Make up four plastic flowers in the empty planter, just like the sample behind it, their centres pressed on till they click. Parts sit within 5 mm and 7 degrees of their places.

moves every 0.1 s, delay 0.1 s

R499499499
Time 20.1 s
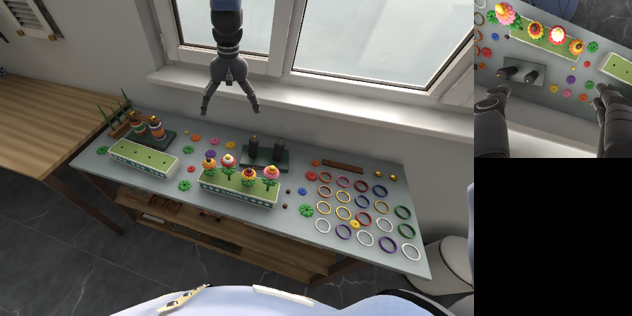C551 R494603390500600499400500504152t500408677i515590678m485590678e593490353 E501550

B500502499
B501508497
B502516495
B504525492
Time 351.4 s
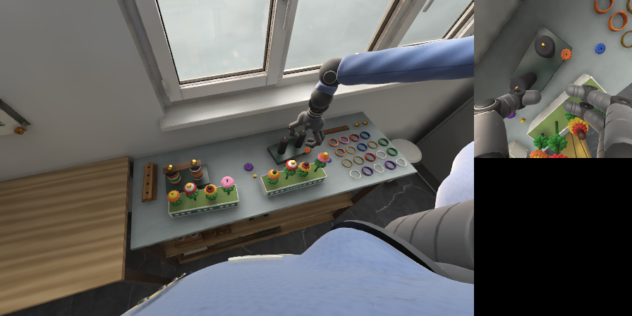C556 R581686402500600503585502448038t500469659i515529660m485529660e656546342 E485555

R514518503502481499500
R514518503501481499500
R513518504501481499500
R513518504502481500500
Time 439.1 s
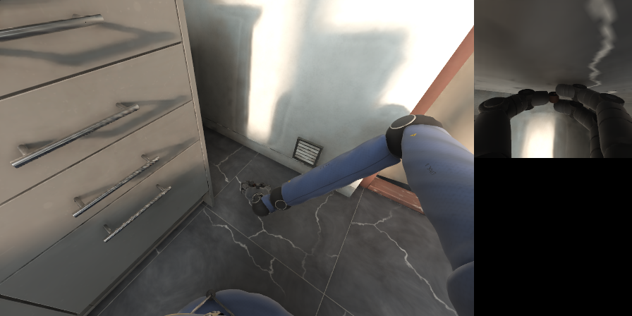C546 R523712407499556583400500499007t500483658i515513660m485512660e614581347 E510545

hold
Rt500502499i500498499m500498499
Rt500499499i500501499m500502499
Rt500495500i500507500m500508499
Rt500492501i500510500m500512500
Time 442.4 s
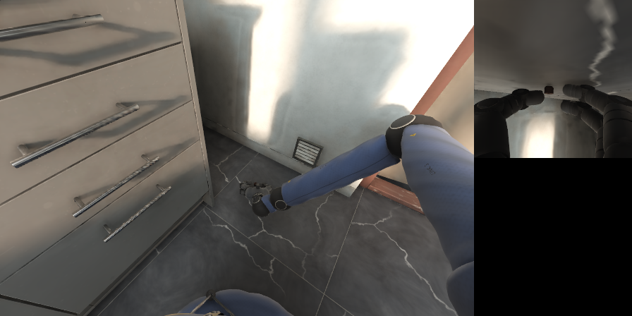C546 R523712407499556583400500499028t500474659i515525660m485524660e614581347 E510545

hold
hold
hold
hold
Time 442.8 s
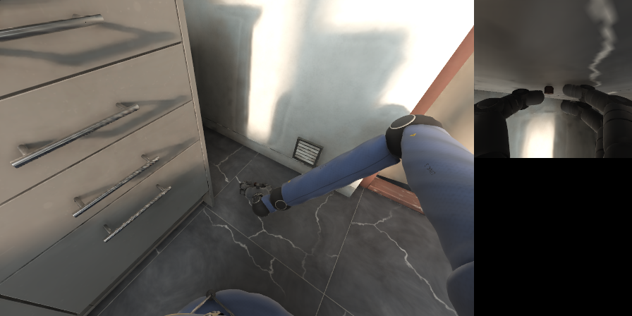C546 R523712407499556583400500499028t500474659i515525660m485524660e614581347 E510545

R500498500499501501500
R501498500499502501500
R502499500500502502500
R500498500500502502500
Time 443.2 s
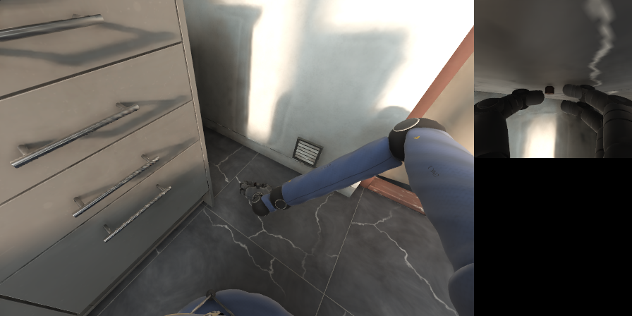C546 R523712407500556583400498501028t500474659i515525660m485524660e616582346 E510545

R500498500500502502500
R501498500500502502500
R501498500500502502500
R501498500499502502500
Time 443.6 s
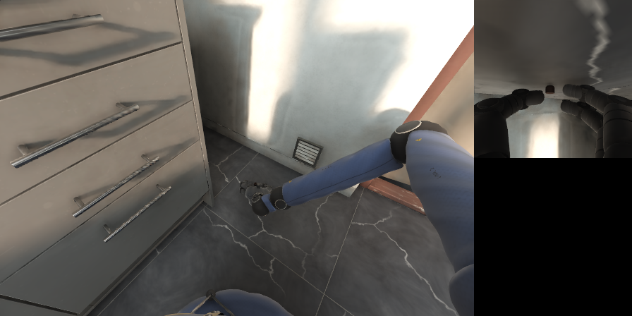C546 R524711407501556583400495504028t500474659i515525660m485524660e618584344 E510545

R501498500499502502500
R501499500500502502500
R500498500500502502500
R500498500500502502500
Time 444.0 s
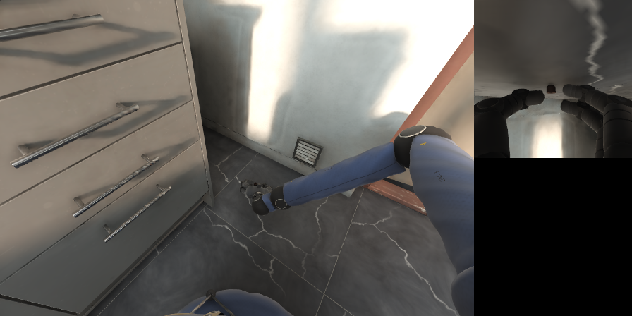C546 R524711407501557582401492507028t500474659i515525660m485524660e620586342 E510545

R501498500500502502500e502503498
R501499499500502502500e502503498
R501499500499502502500e503505497
R501500500499502502500e504507496
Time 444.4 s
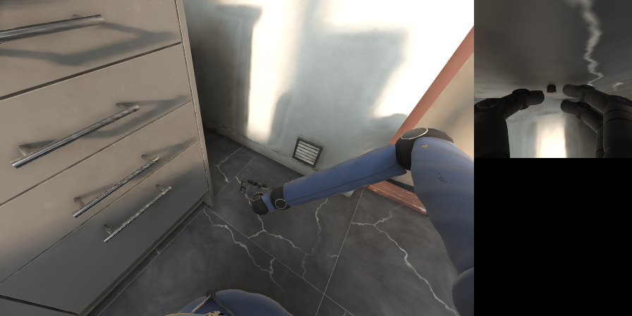C546 R524711407502558582401489510028t500474659i515525660m485524660e621588341 E510545

R501499500500502502500e504507496
R501499499500502502500e503507496
R500498500500502502500
R500498500500502502500
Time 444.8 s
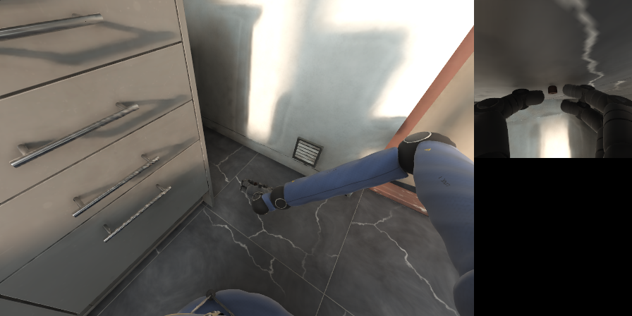C546 R525711407503558581402486513028t500474659i515525660m485524660e623590340 E510545

R501500500500502502500
R501500500499502502500
R501500500499502502500
R501499500500502502500
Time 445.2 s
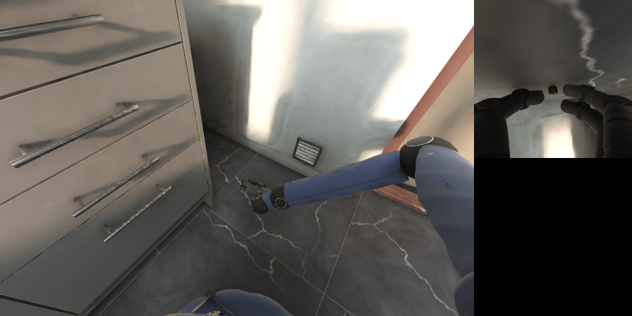C546 R525712407503559580403483517028t500474659i515525660m485524660e625593338 E510545

R501499500500502502500
R501500500500502502500
R501500500500502502500
R500499500500502502500
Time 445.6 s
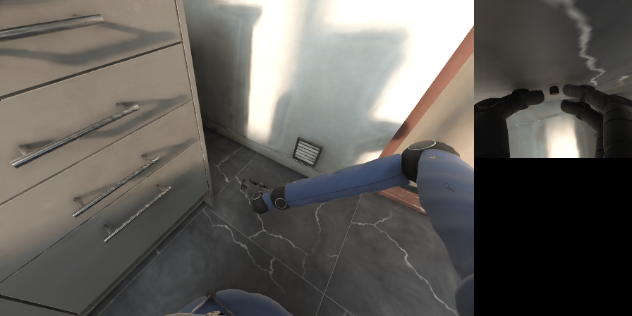C546 R525712407504559580404480519028t500474659i515525660m485524660e626594337 E510545

R501499500500502502500
hold
R500499500500501501500
R500499500
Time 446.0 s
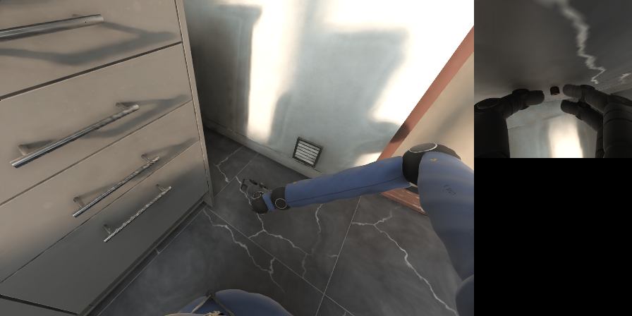C546 R526712407504560580405478522028t500474659i515525660m485524660e626596336 E510545

hold
hold
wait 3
R500499504t500503499i500499500m500499500
R499499508t500505498i500498499m500497499
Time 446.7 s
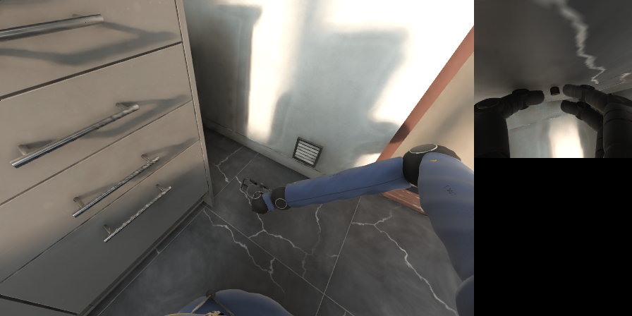C546 R526712407504560580405478522028t500474659i515525660m485524660e627596335 E510545

R499499510t500502500i500499500m500499500
R499500510t500503499i500498499m500498499
R500501508t500504499i500496499m500497499
R500502506t500499500i500499500m500500501
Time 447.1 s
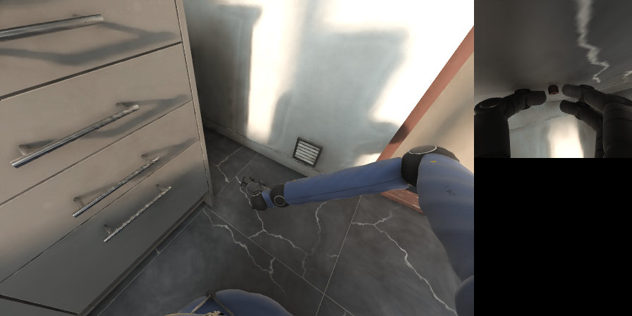C546 R525713411504560580405478522022t500478658i515523659m485522660e626597335 E510545

R500501504t500497501i500500501m500501501
hold
R500500500
Rt500498501
